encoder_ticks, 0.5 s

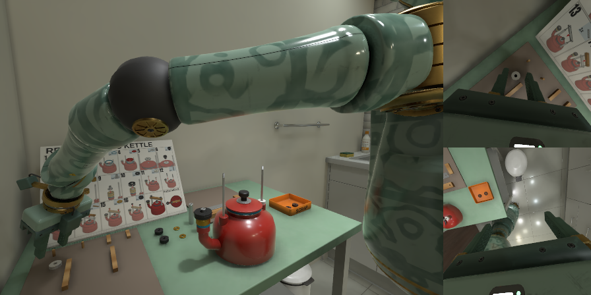R joints 163 51 -138 111 -87 108 -172, 381 -297 410, 3 0 -100, -1 -100 -1, 110. L joints 85 62 -115 48 -95 45 17, 525 667 62, 35 26 -90, 62 -79 1, 36. Torso joints 392. Base. Camera -42 570 345, 83 -54 -13, -54 -84 0
3906,2633,482,3307,1059,3275,90,110,3017,2759,744,2599,969,2562,2242,36,392,0,0,2048

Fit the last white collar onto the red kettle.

3906,2633,482,3306,1060,3275,90,110,2979,2737,757,2565,995,2541,2231,33,392,0,0,2048
